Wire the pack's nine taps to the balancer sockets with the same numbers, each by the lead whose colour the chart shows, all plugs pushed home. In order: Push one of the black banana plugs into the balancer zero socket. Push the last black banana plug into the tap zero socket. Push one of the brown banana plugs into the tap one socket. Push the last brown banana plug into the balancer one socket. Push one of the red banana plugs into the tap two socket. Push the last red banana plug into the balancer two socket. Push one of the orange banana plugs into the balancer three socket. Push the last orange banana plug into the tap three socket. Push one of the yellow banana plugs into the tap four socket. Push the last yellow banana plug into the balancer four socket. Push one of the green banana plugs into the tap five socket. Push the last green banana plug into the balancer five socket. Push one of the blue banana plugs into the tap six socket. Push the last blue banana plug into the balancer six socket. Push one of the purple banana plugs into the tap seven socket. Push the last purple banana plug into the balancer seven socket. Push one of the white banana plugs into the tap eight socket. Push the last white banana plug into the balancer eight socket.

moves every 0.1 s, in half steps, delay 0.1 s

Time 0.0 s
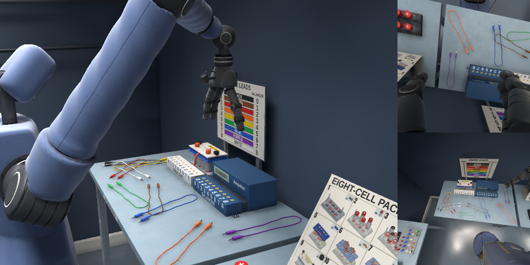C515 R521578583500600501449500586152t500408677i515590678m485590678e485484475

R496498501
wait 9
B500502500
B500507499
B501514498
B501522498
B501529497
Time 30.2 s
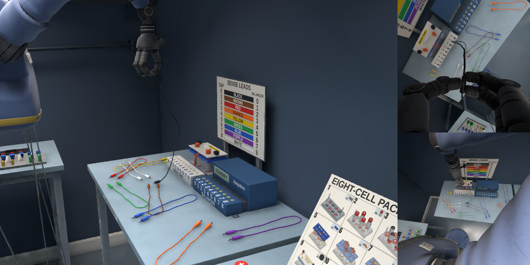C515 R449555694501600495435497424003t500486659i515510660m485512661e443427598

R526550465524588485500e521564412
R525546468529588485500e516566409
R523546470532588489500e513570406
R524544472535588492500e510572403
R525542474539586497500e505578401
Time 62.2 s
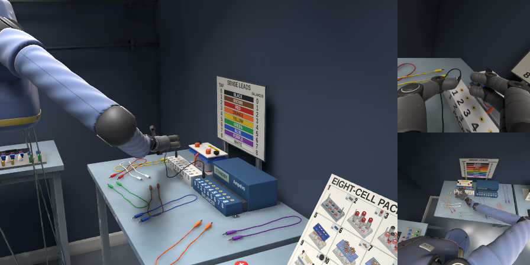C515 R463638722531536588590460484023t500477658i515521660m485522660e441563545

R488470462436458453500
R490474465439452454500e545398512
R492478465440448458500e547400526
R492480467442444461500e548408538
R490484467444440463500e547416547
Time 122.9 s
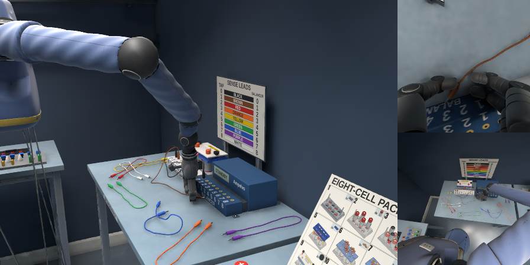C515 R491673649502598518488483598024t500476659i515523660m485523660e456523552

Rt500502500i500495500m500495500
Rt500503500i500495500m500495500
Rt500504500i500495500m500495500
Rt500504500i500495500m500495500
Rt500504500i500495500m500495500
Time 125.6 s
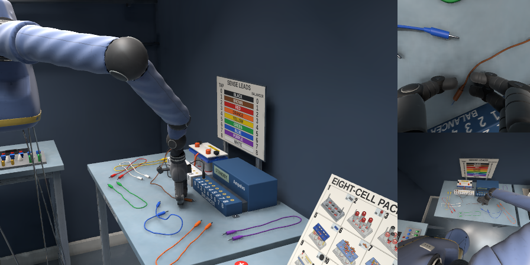C515 R480672639503598517499483598023t500477658i515522660m485521660e450523541

R504460501494500500500
R511454502489500500500
R518458502485500501500
R526468501484500502500e525480540
R534472501485502499500e526476544
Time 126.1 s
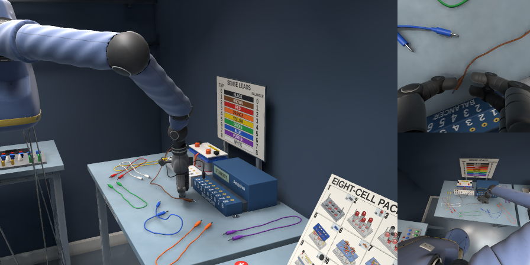C515 R483664639503599511499489599023t500477658i515522660m485521660e452519543

R538480499485502499500
R540484498487500500500
R528488501492500501500
hold
hold
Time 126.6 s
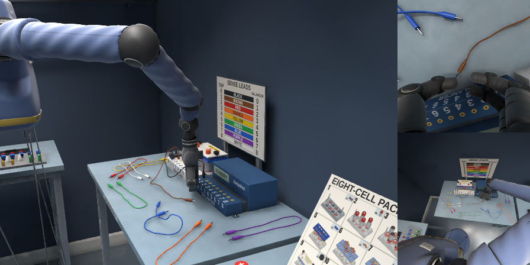C515 R493660638503600501500499600023t500477658i515522660m485521660e457514553

hold
hold
R490502501500514500500
R482508502500528500500
R478512504499534498500
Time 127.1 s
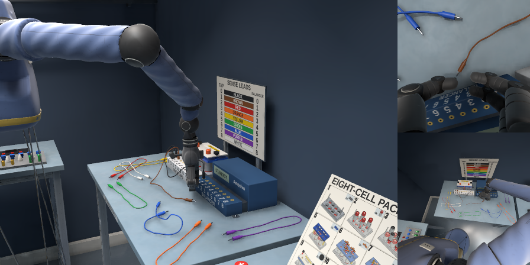C515 R492660638503600500504500600023t500477658i515522660m485521660e457515553

R480512503497534499500
R480514505498532501500
R482516504500528500500e502514506
R484516504499524498500
R488516502499520498500
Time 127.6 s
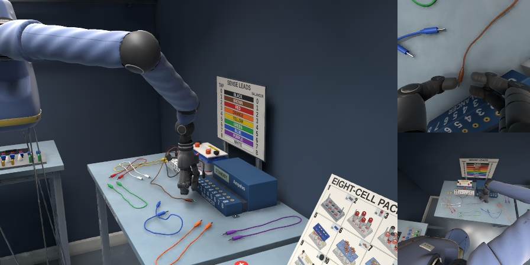C515 R488665639503600499532501595023t500477658i515522660m485521660e457519554

R490516501500514500500
R492516501500510500500
R494516502500506500500
R496516501
R496514501
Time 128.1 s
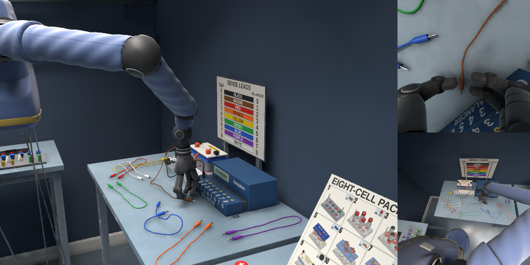C515 R486670639503600498544501590023t500477658i515522660m485521660e458523555

R496512499
R498510501
R498508501
R498504501
hold
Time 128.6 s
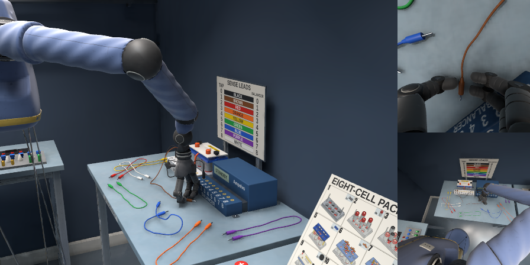C515 R486674639503600498544501590022t500477658i515522660m485521660e458525556

R498500501
Ri500500501
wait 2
R497496499t500505500i500496501m500495500
R499492498
Ri500495500m500495500
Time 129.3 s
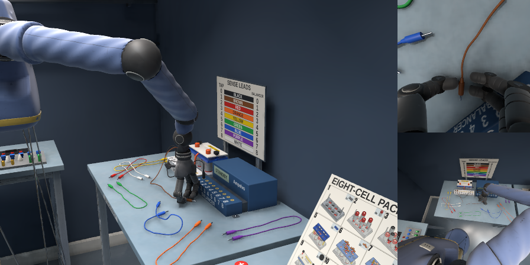C515 R486674639503600498544500590018t500479658i515520660m485519660e458525556

Rt500503500i500495500m500495500
Rt500503500i500495500m500495500
Rt500503500i500495500m500495500
Rt500504500i500495500m500495500
Rt500504500i500495500m500495500
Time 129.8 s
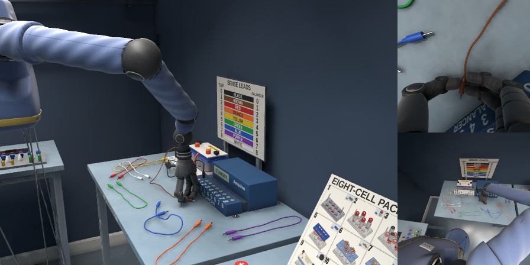C515 R486673639503600498544501590005t500484659i515512660m485512660e458524556

Rt500499500i500495500m500500499
Ri500494499m500500499
Rt500504498i500497498m500496498
hold
Rt500505498
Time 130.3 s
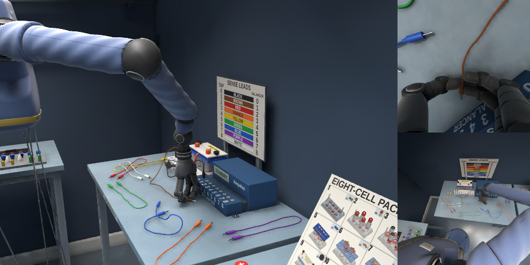C515 R486673639503600498544501590003t500484659i515509660m485511660e458524556

hold
hold
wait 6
Rt500505497i500497498m500495498
hold
hold
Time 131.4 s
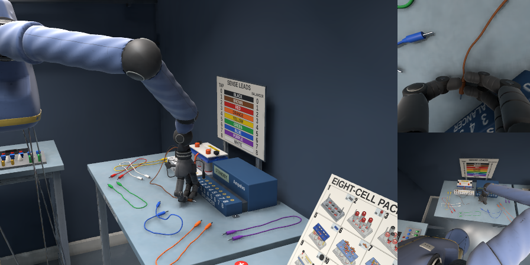C515 R486673639503600498544501590003t500485659i515509660m485511660e458524556

R496466501t500506497i500496498m500494498e499480492
R494434502e496464482
R484408504t500507496i500495497m500493496e490456472
R474404505502504499500e485458465
R470418511516522490500t500509495i500494497m500492496
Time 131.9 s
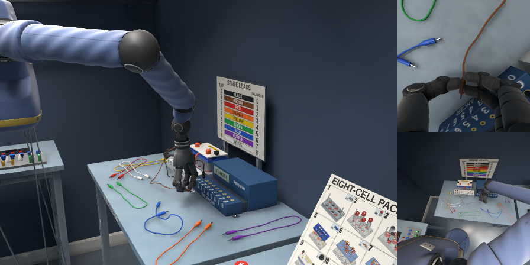C515 R484659639504600499544500590002t500485659i515509660m485510661e457518552

R472442510530540483500
R479462507543554478500
R486478509552558479500t500510494i500493496m500491495e407524376
R493488509558558484500
R498488511561556487500
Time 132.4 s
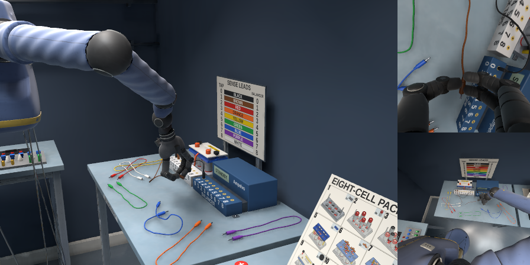C515 R480648642524594525573466560002t500485659i515509660m485511661e441518528

R499494509562552490500t500512493i500492495m500490494
R503492509564548494500
R509494507566544495500
R512496509570540498500t500513492i500491495m500488494e456528467
R513498508575538501500e476536485
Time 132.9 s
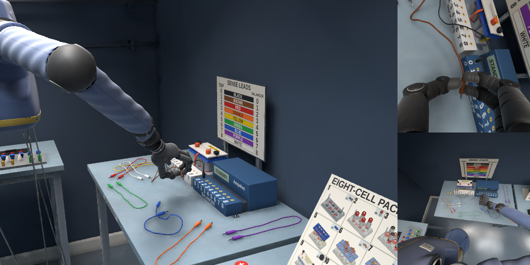C515 R482646645546570554584446498002t500485659i515509660m485511661e422525509

R519498512580534505500e496550506
R524500515584530508500t500514491i500490494m500487493e513568525
R532500518584524510500
R540502522581520512500
R555504529574514510500t500515490i500489493m500486492
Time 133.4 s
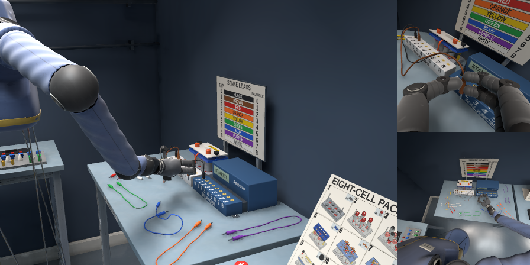C515 R490645650559529575581475446002t500485659i515508660m485510661e421538511

R565504534560508508500e539592573
R569502537535504502500e536562564
R558500530513502500500e526532544
R532500518
hold
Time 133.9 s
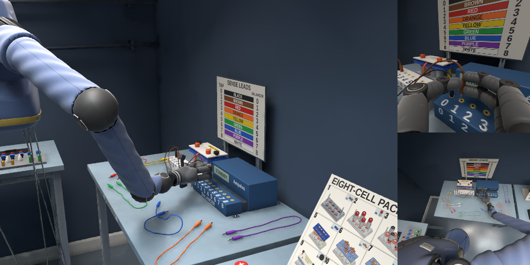C515 R506645657561505579579500438002t500485659i515508660m485511661e430555525

hold
R497502499
R498510501
R499514503
R500512506
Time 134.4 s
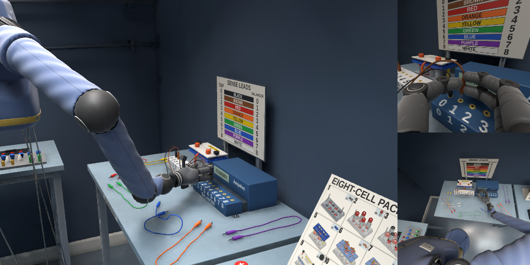C515 R506647658562505578579500438002t500485659i515508660m485511661e430556527

R503506508
R503504508
R502504506
R500504506
R503504508
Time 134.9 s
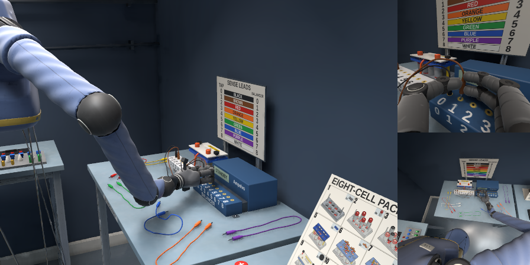C515 R508650659562505578579500438002t500485659i515508660m485511661e431559529

R503504508
R500504506
R499504503
R498504501
hold
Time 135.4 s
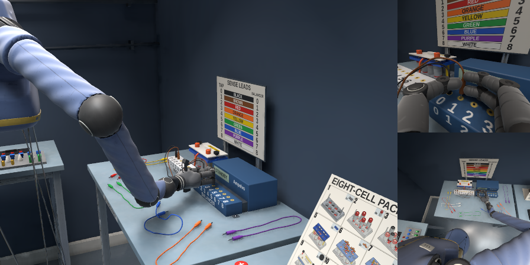C515 R508652660562505578579500438002t500485659i515509660m485511661e432560530

hold
hold
R494504502
R493508505t500517490i500488493m500485492
R493514505
R495516504
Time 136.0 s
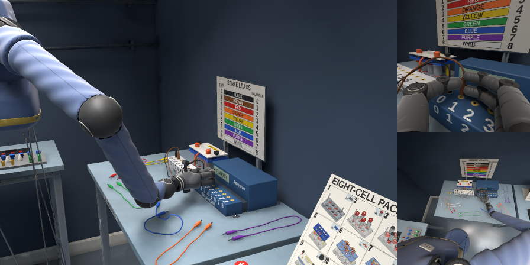C515 R508653660562505578578500438002t500486659i515508661m485511661e432561531

R495514504
R497520503e505514515
R497526503
R497526503
R496526501
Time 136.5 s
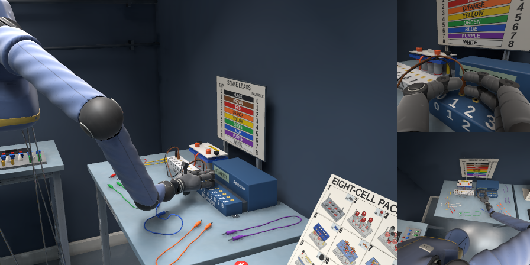C515 R508655660562505578578500438002t500486659i515509661m485511661e432563533

hold
Rt500517489i500487491m500484491
hold
hold
R496506501
R496500501
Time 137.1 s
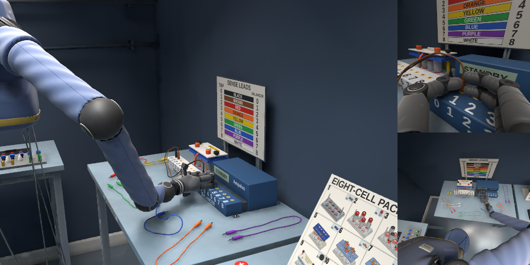C515 R508656660562506578578499438002t500485659i515509661m485511661e432563533

R498496501t500511492i500493494m500490494
R498492501t500500497i500504497m500502497
Rt500492500i500511499m500510499
R496490501t500491500i500513500m500511499
Rt500491501m500511501
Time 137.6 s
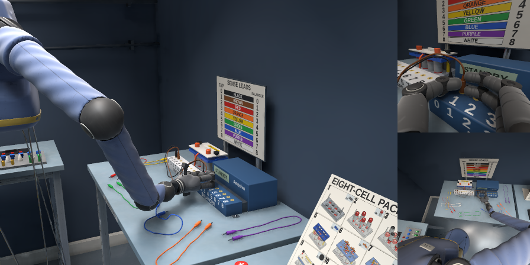C515 R508656661562506578578499438006t500484658i515512659m485513659e432563532

Rt500496500i500505500m500505500
Rt500499500i500501500m500501500
Rt500501500m500499500
R495496498
R477482483
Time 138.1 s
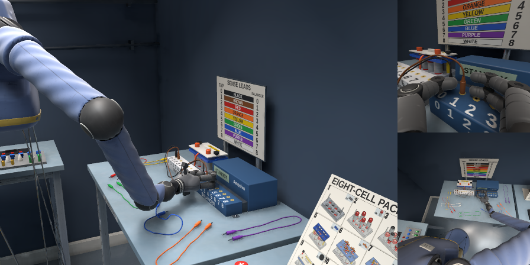C515 R507655660562505578578500438023t500476659i515522660m485522660e432563532

R456466471496500499500e485468463
R436446481476498494500e482434445
R425434504455494488500e480410437
R418432525439488484500e481400441
R417438540427482481500
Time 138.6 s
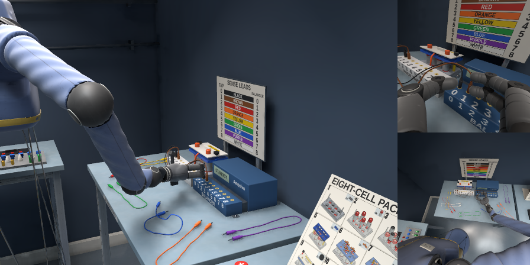C515 R494644657561519577579483441023t500477659i515522660m485522660e428550521

R427450545423474474500
R437458544425468467500
R445466541427460462500e513452502
R448470540429456462500
R452472538430452464500
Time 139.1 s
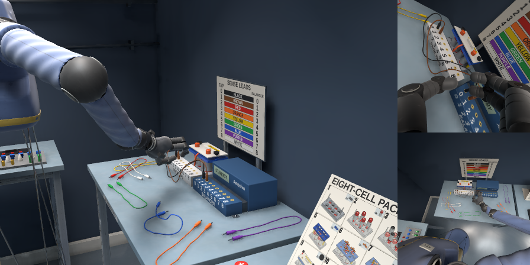C515 R477634667554551567575435489023t500477659i515522660m485522660e427533515

R451476541432448465500
R453478542435444466500e552460549
R455480541435440468500e562456561
R455480541439438471500e569450575
R455482540441436472500e574446588
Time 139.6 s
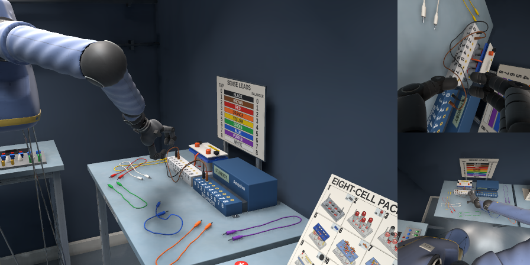C515 R463629678542573554534432565022t500477659i515522660m485522660e441522529

R455482541444432473500
R457484541444430475500
R457486541447428476500e573434627
R458488543448428478500
R458488543451424481500
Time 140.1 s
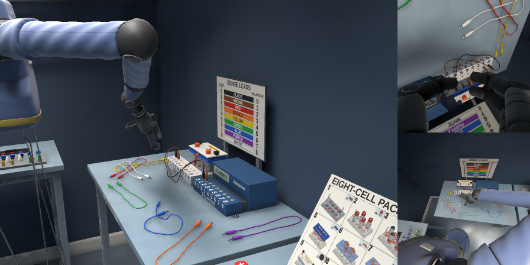C515 R453627687532585542476464590022t500477659i515522660m485522660e456511551

R458488543454422485500
R459490540457420486500e536442625
R457492541459420487500e531448627
R458492543462418490500e522454615
R458496543466416493500e514462610
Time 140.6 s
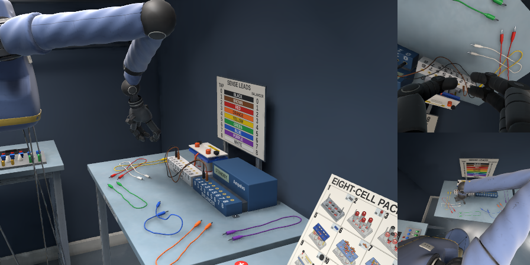C515 R443625697520594526418502557022t500477659i515522660m485522660e468496584

R460494542470416494500e509464601
R459498540473416495500e504470600
R459498540473414497500e502476595
R459500540477414500500e497480592
R459502540479412501500
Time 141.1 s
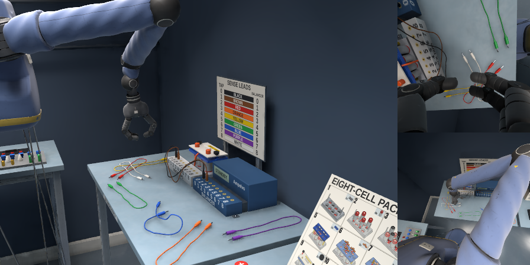C515 R432625707510599513403512481022t500477659i515522660m485522660e470487613

R459504540482412502500
R461506539486412503500e491490575
R461508539489412504500e488490574
R460510538491412503500e488494572
R460512538492412503500e487498571
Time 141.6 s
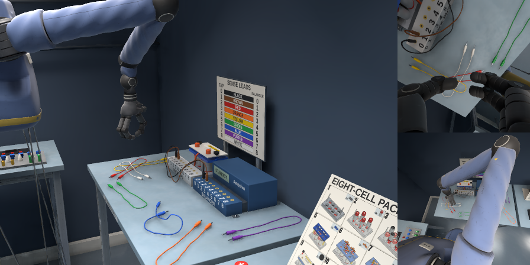C515 R422627717502600503447503415022t500477659i515522660m485522660e468483635

R462516537496410501500e487500564
R462520535498410501500e487502560
R463522532500412500500e485504559
R467526531500412500500e484506557
R471530525501412502500e484510550
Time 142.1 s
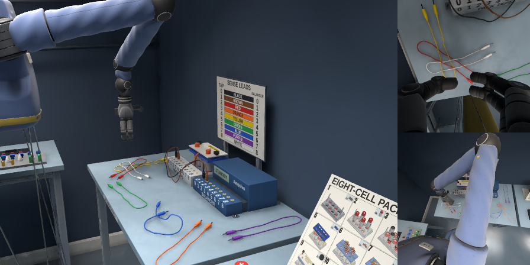C515 R413633726500600500525500403022t500477659i515522660m485522660e464482654

R475532524501414502500
R479536518500420500500
R484538514502426499500e495532527
R487542511503442501500e511558500
R491544505501460502500e510562499
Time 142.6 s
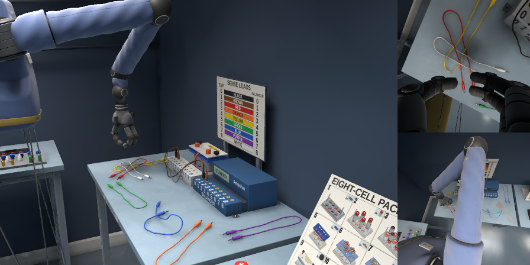C515 R408643731500600500583500444022t500477659i515522660m485522660e460486667

R496530501500480500500e506538500
hold
R496498501
hold
hold
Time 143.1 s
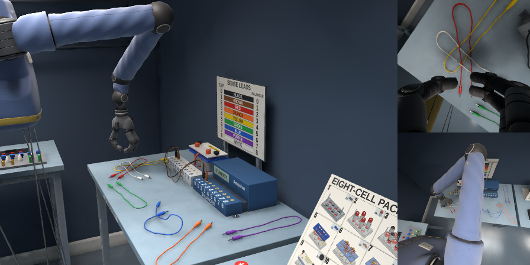C515 R407648731500600500590500456022t500477659i515522660m485522660e461494667

hold
R500474506
R502450516500498500500
R505442538500496500500
R509454561498492501500
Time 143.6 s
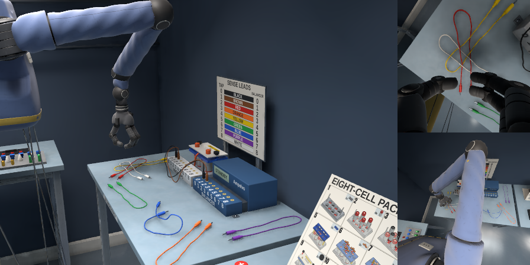C515 R408642734500600500590500456022t500477659i515522660m485522660e461490667

R514482582496490499500
R518510593496490499500
R518536593496490501500
R518550585498490501500e472542565
R514560569500492500500e474548558
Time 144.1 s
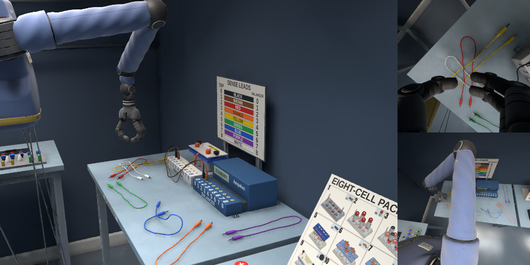C515 R413645757499600496594500465022t500477659i515522660m485522660e453492683

R511562554502492499500
R506562536
R501556521501496497500
R499536509
hold
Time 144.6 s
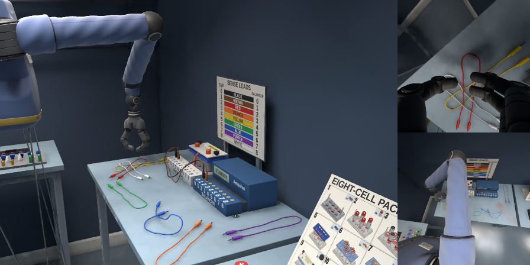C515 R415659766499600496595500469022t500477659i515522660m485522660e449502692

hold
hold
hold
R498512507502492499500t500503500i500497500m500497500
R500526511504486501500t500503498i500497499m500498499
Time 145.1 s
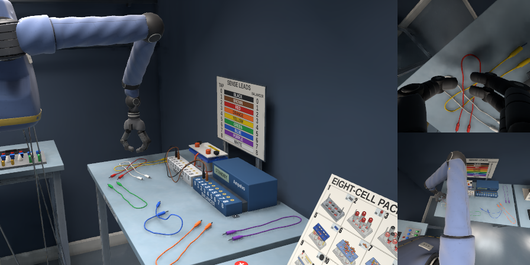C515 R416660766500600497596500471021t500477659i515521660m485521660e449504693

R498538511506484500500t500502500i500498500m500498500
R499540509504488499500t500503499i500497499m500497499
R496540508504492499500t500500501i500500501m500499501e502550499
R497538503t500502499i500497499m500498499e510566486
R497530499t500499501i500501501m500501501e508552487
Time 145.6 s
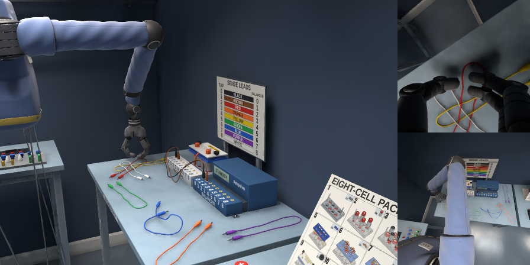C515 R416670769500600500598500480016t500480658i515518660m485518660e448511694

R497520499
R498506501
Ri500501500
hold
hold
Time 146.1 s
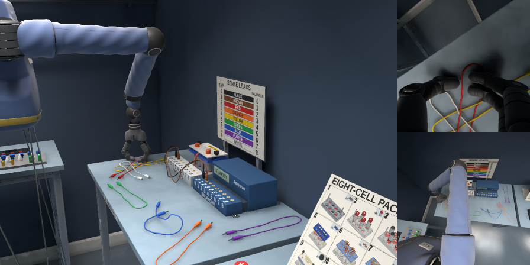C515 R416674768500600501598500480017t500480659i515519660m485519660e449517692

R499500503t500505500i500495500m500495500
R497502503498500501500
Ri500495500m500495500
Rt500503500i500495500m500495500
Rt500503500m500495500
Rt500503500i500496500m500495500
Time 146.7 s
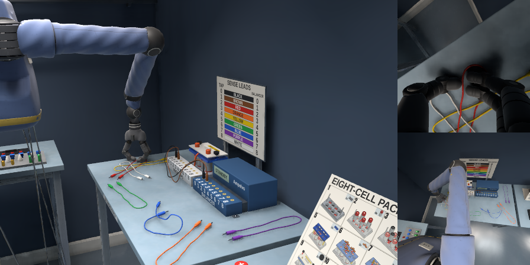C515 R416674769500600500598500480006t500485658i515513660m485513660e449517693

Rt500503500i500496500m500496500
Rt500504501i500496501m500496501
Rt500504500i500496500m500495500
Rt500504500i500495500m500495500
R497502499t500500499i500495500m500494500
